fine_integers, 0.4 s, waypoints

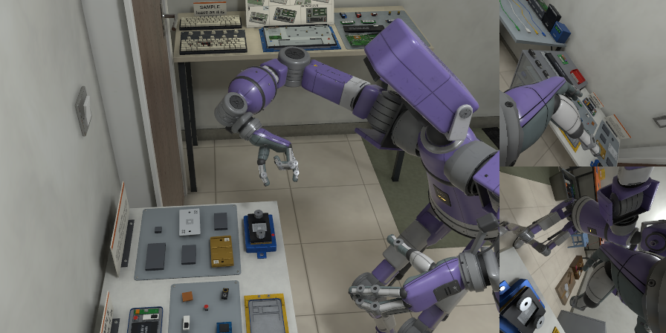R 415 -224 149, 24 66 -71, -94 35 0, 40, tips 15 9 124, 15 85 125, 7 44 74, -10 40 66. L 547 233 342, 18 -93 -31, -91 -28 31, 96, tips 15 12 123, 21 -106 124, 4 -106 125, -13 -107 122. Base. Camera 1032 613 1029, -41 -66 -63, -85 53 -1
41490,-22392,14912,-13873,20051,5775,3987,1529,929,12397,1511,8455,12491,660,4377,7403,-976,3991,6581,54677,23266,34168,17390,-10040,9579,9600,1502,1196,12309,2111,-10563,12425,395,-10617,12530,-1256,-10692,12153,0,0,0

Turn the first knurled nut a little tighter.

done
